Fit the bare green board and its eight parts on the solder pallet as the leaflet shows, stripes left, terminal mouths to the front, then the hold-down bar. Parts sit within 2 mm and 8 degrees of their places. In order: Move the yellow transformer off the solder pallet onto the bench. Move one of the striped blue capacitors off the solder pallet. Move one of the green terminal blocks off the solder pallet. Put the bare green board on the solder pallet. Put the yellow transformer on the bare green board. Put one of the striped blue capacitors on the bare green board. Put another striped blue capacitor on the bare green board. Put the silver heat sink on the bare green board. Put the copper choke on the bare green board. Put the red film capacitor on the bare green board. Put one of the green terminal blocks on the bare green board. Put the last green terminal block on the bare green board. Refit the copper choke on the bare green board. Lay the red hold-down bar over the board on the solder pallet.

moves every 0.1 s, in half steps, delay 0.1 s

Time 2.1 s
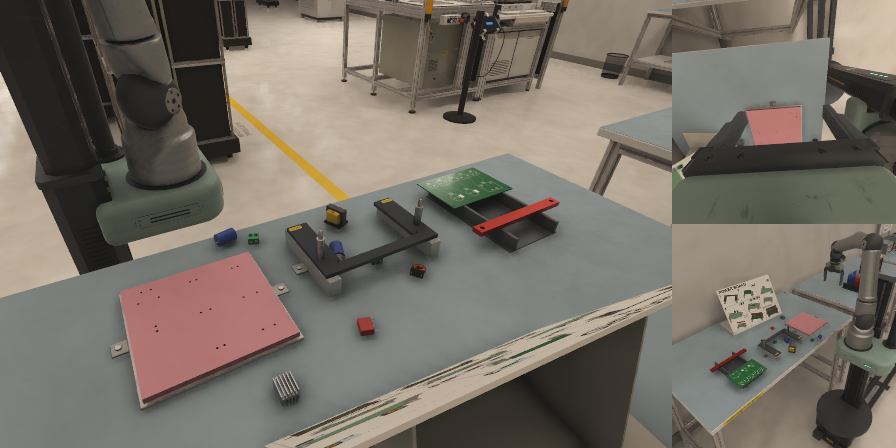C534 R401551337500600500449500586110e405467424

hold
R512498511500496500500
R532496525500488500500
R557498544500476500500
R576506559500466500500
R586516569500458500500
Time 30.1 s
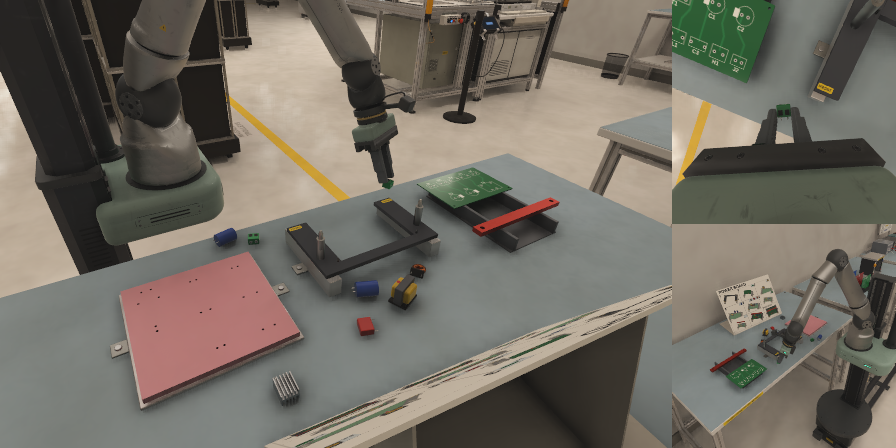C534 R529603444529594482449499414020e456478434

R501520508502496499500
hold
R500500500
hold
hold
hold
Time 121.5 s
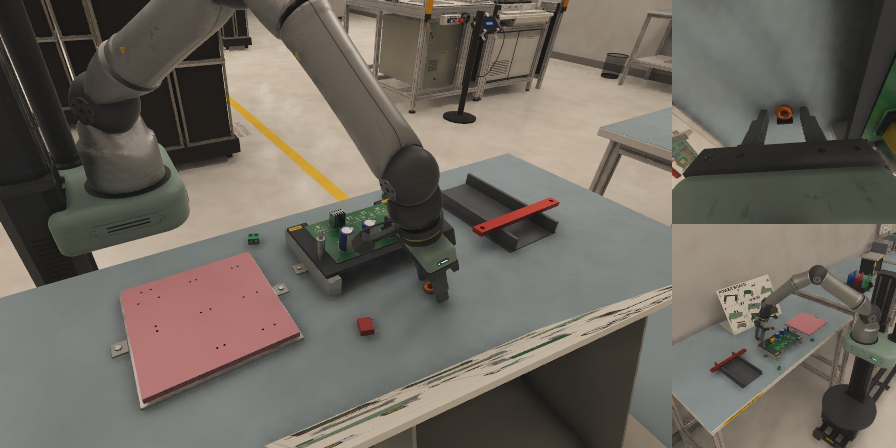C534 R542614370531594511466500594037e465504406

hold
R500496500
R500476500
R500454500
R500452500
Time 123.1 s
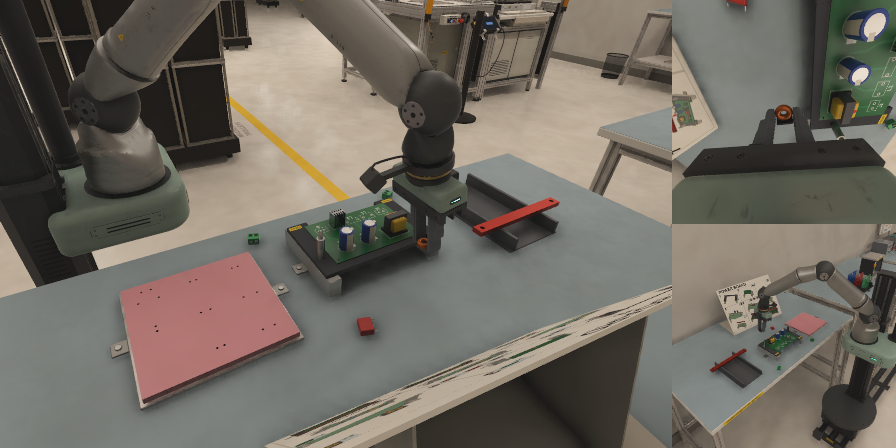C534 R536594377511599506447500585025e461496418

R462480538464452537500
R466484537461452534500
R470488535459452528500
R471492533458450525500e488496590
R473496532454450521500
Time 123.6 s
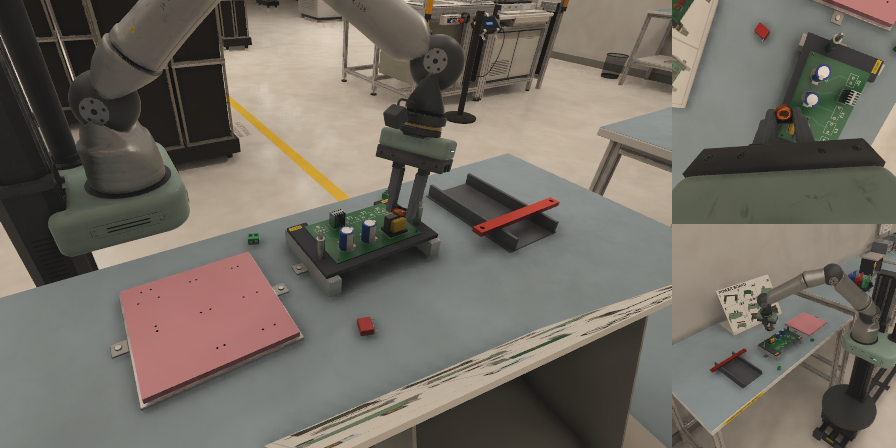C534 R526588388484594471415502553025e461493437

R477498533451450518500
R479500532451450512500
R482504533450452508500
R484508535451452504500
R487512536449450500500
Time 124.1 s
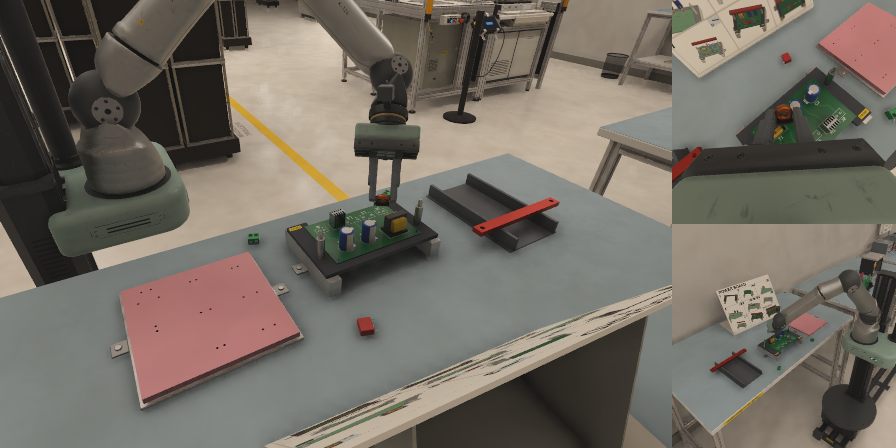C534 R520587396496570428400502508025e454494464

R487516536449450494500
R488522540453452490500
R491526537458456488500
R493530530464462487500e441678641
R494530521475472489500e450660597
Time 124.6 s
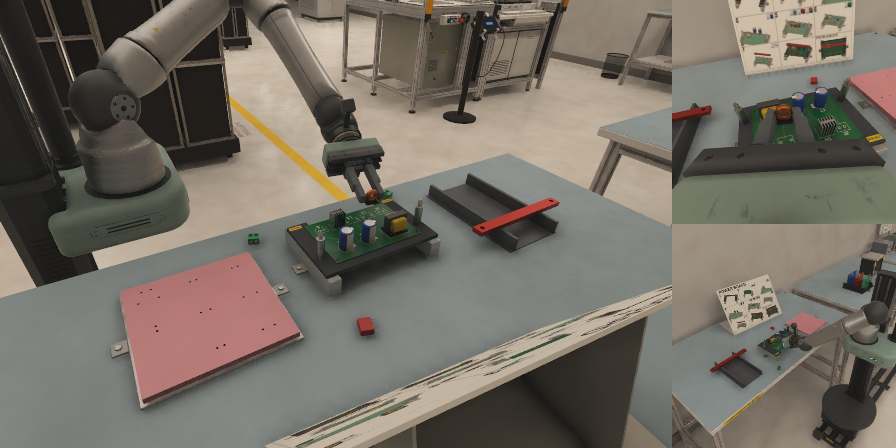C534 R517593406536532412407501463025e442518504

R496526512485482492500
R497516505492492496500
hold
hold
hold
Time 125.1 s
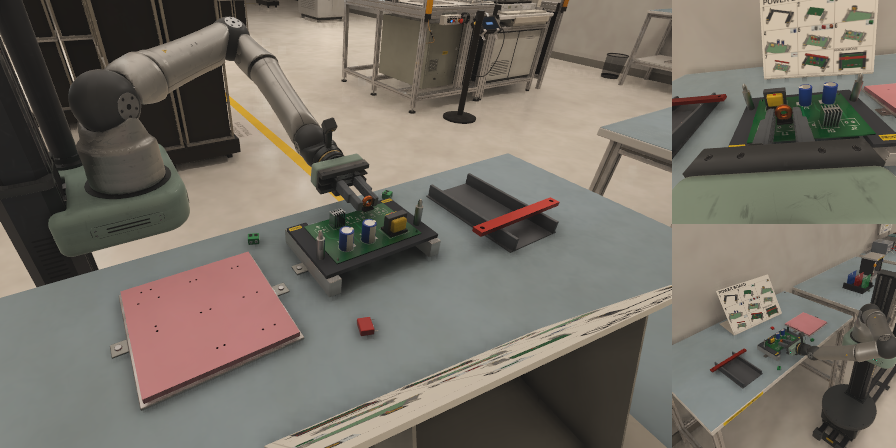C534 R516598409550518415414501449025e433545519

hold
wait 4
R500502500
R502506499
R502508499
R500508500
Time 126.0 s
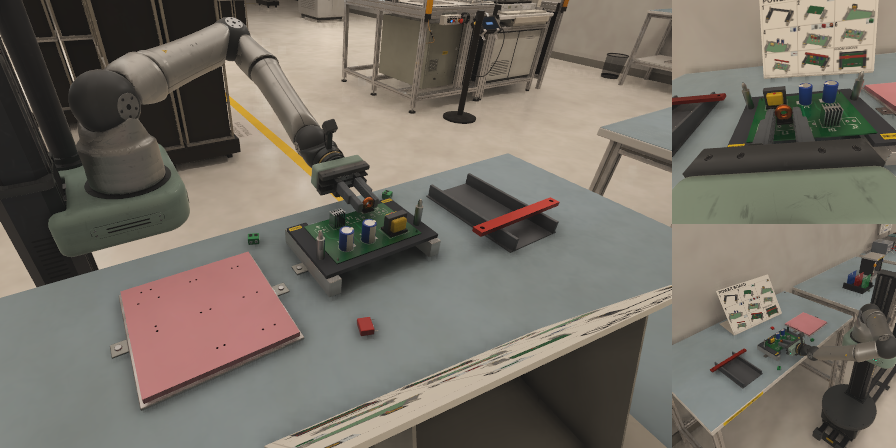C534 R516599409550518415414501449025e433546518

R500508500
R500510500
R500510500
R500500500500500500500
hold
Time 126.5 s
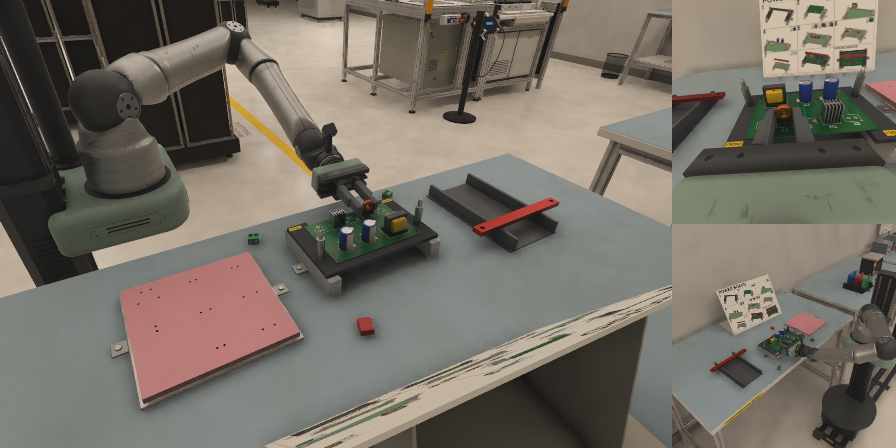C534 R516600409550516415414501449025e434548519

hold
hold
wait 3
R499502503501500502500
R495502504
R494502502
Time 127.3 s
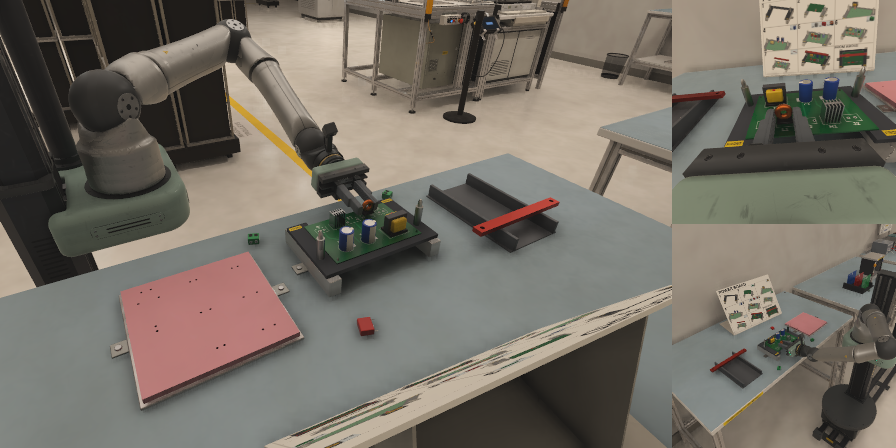C534 R516600409550518415414500449025e434547518

R497502499
R501502496
R503502495
R503502497
R506502498
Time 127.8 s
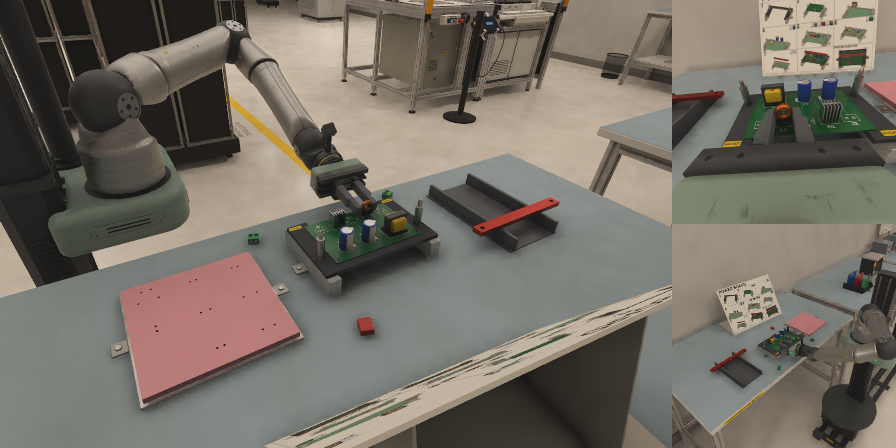C534 R516600409550518415414500449025e433547519

R505502503
R504502505
R502502506
R499502504
R497502503
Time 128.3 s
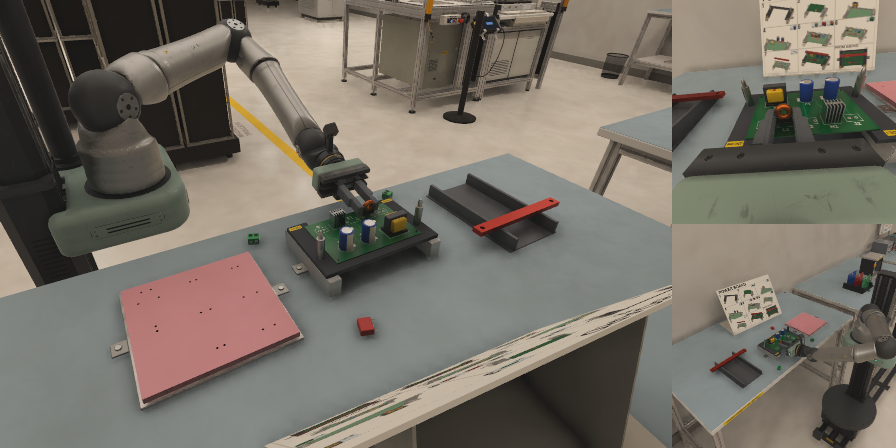C534 R516600409550517415414500449025e434547518

R494502502
hold
R499506498
R501508497
R501512497
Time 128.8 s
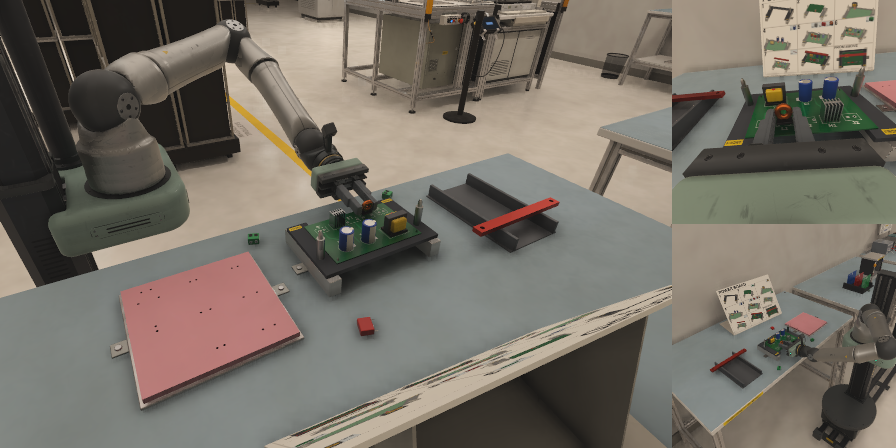C534 R516600409550517415414500449025e434547519

hold
hold
hold
R498502501500500500513
hold
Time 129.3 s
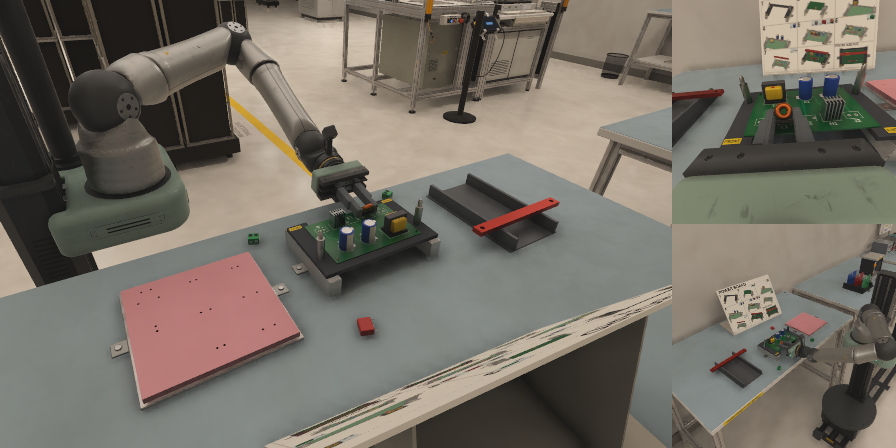C534 R516602409550517415414500449025e434548518

hold
R500500500
R500494500
R500474500
R499450498503502501500
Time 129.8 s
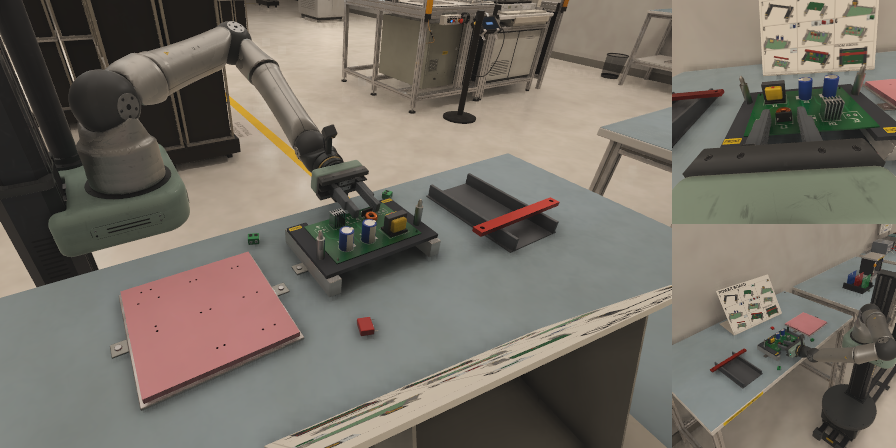C534 R516601409550518415414500449038e434548519

R497434484510508505500
R494432468518516509500
R491446454527526510500e535324396
R489462449534534514500e535338370
R486474446542538513500e532356348
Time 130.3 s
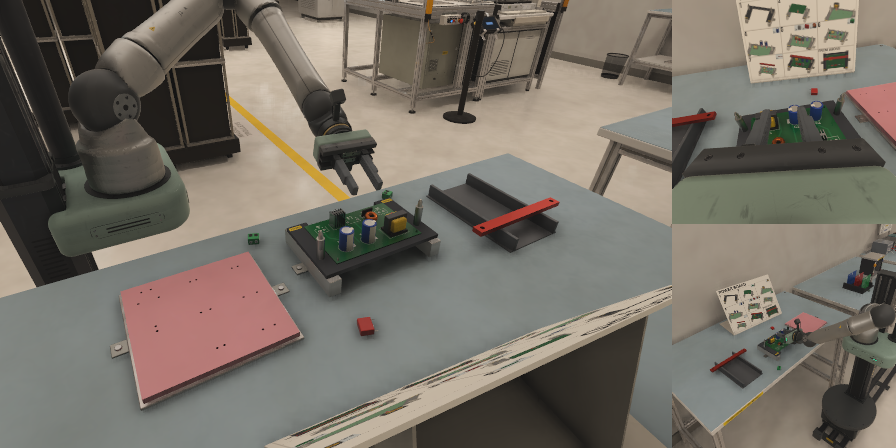C534 R514585402535534413407501463038e438515504

R483486442548542512500e530376328
R485496442551546508506e526410331
R486502446554546505500e524444349
R488508451557546500500
R489512453555546494500
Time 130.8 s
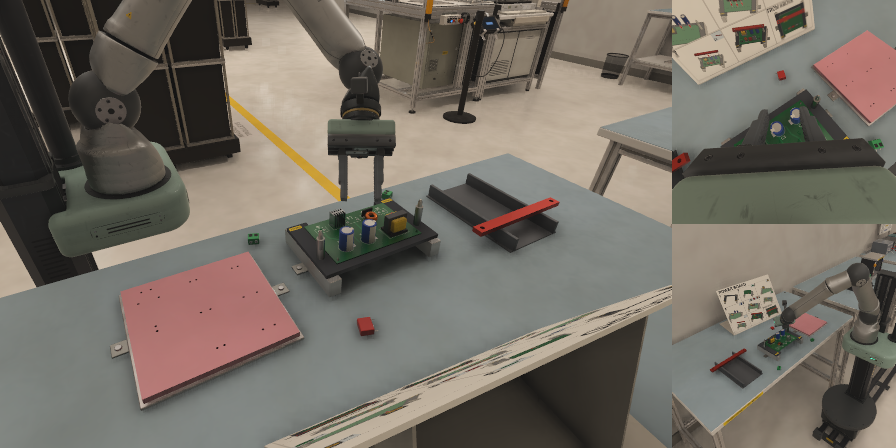C534 R510583387498574433400501505044e446486462

R493518454553546489500
R494522456554546484500
R496522455552546479500
R498522454549548475500
R500526456548548472500
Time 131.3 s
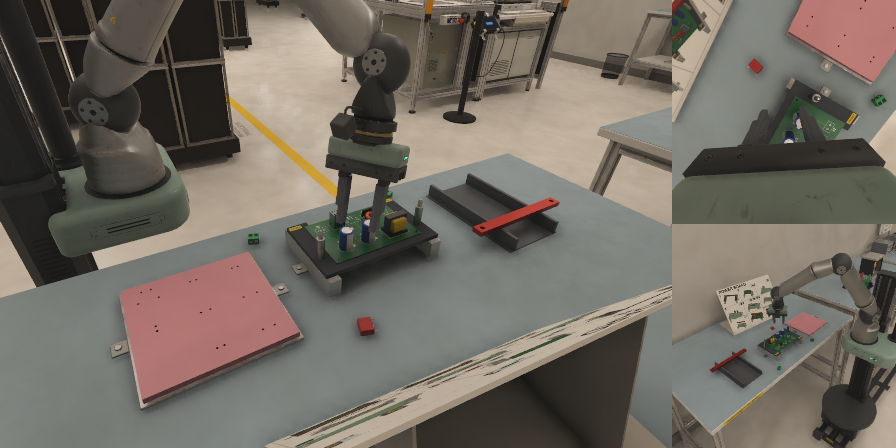C534 R508587374491598480412502548044e449484432

R504528454544546469500
R506528454541546463500
R506530454537548460500
R505532452534548457500
R507532451529546455500e470510423
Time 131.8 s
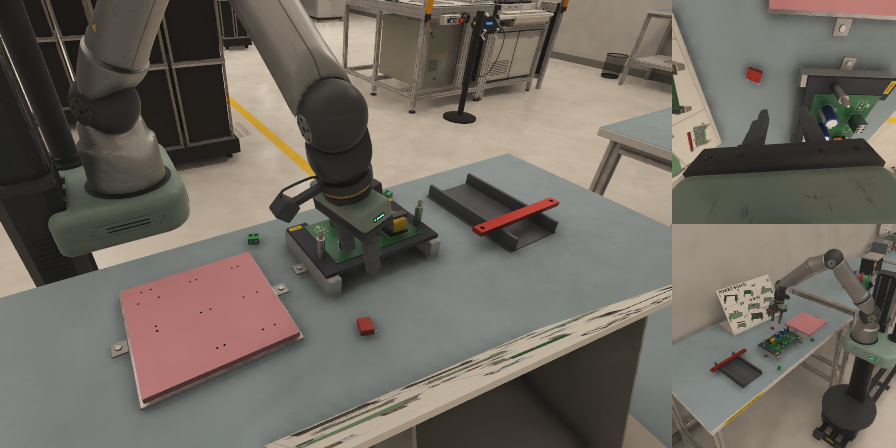C534 R510594362525596517442501582044e446485408

R507532451525544454500e469512426
R506532456519542456500e468516428
R503530463513536464500
R501526477508526474500
R501518489505514484500
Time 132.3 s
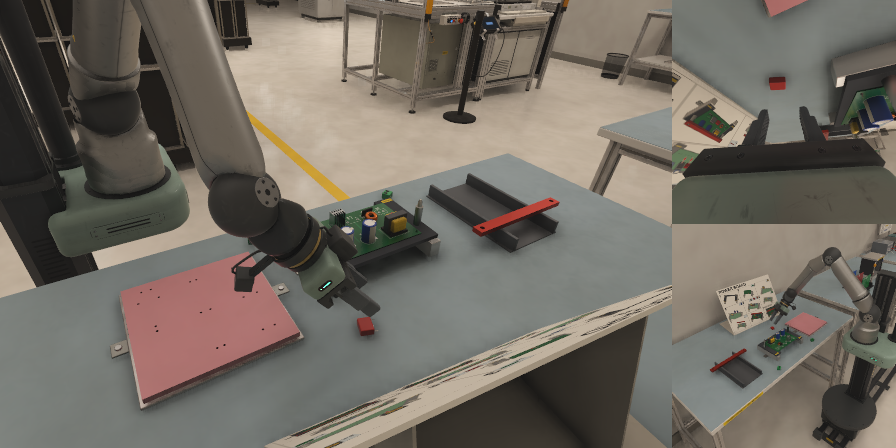C534 R512601350565574516476500597044e438489389

R499510498502506493500
R498504501
hold
hold
hold
hold
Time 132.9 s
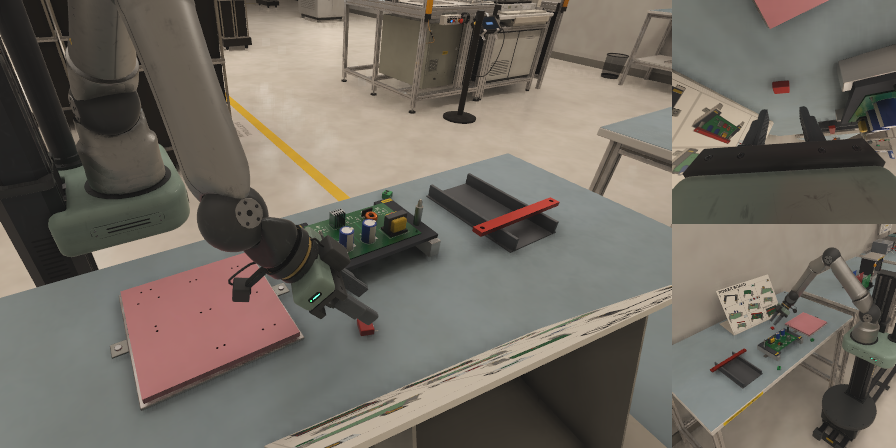C534 R512602349570571514480500598044e436490385

hold
R502524499
R501546497
R501550497
R499538498
R499520498
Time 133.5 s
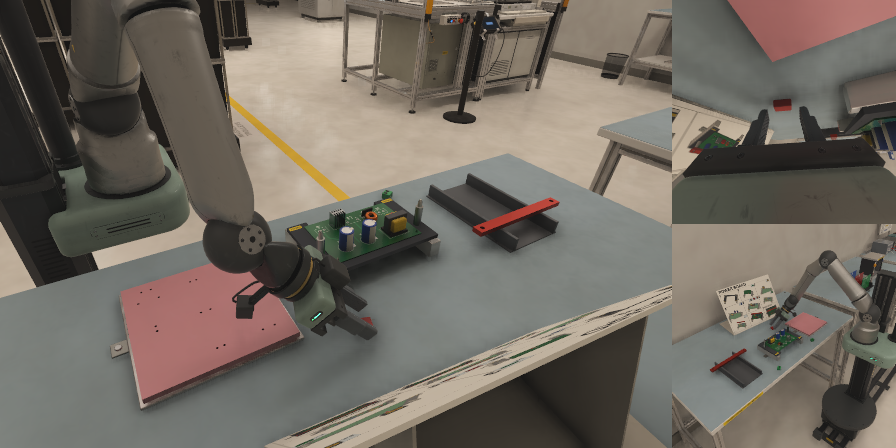C534 R512611349569571514480500598044e439495382

R500506500
hold
R500500500
R499500498500500500475
hold
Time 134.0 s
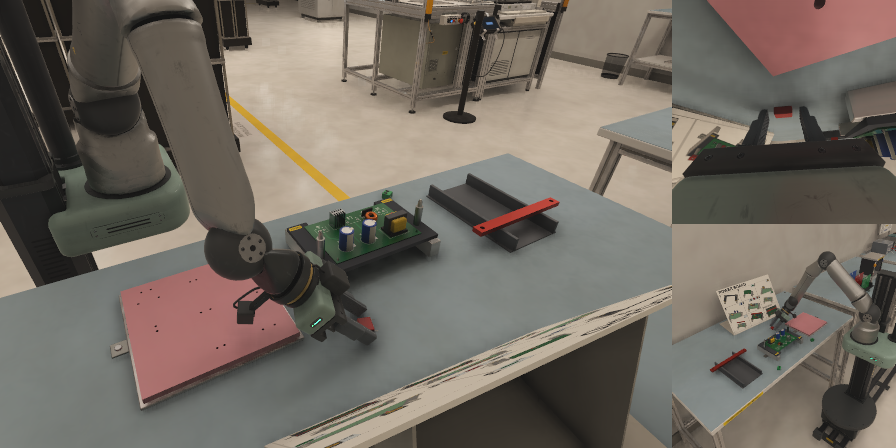C534 R512613349569571514480500598044e439497380

R500500500
hold
R500496500
R500476500
R500456500
R500454500
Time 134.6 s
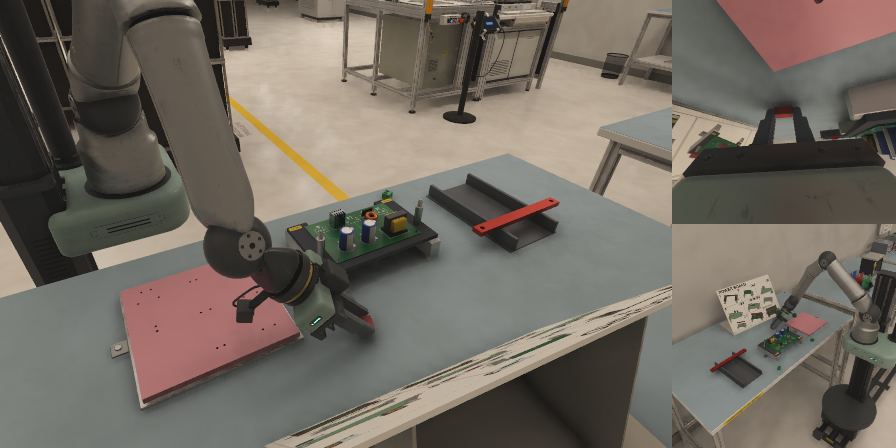C534 R512611349570571514480500598025e439495381

R500464500
R501480502
hold
hold
hold
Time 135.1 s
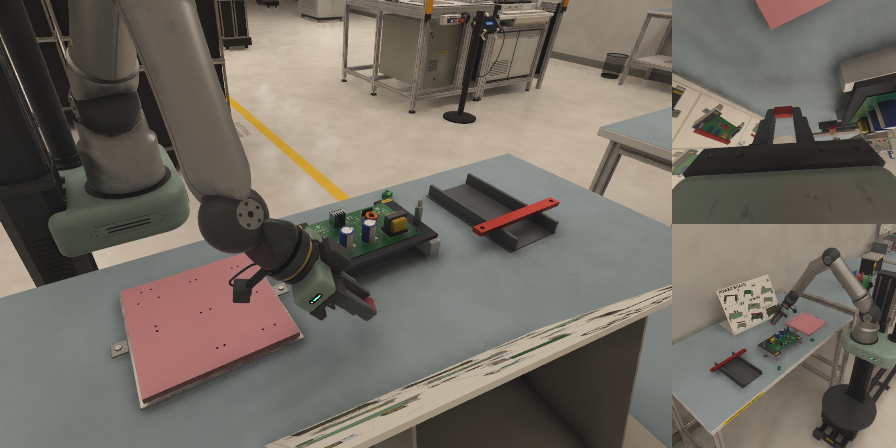C534 R512603349569571514480500598025e436491385

R484492501498510513500
R463488504497522530500
R447490507497532543500
R443496506499538549500
R441498507500542552500
